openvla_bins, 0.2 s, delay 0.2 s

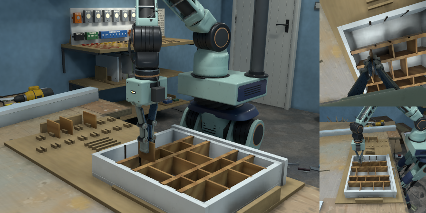R -35 102 1024, -1 96 27, 70 -18 69, 5. Base. Camera 1268, 1 -96 -26

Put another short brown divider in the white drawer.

128 134 130 128 128 128 0 128 128 128
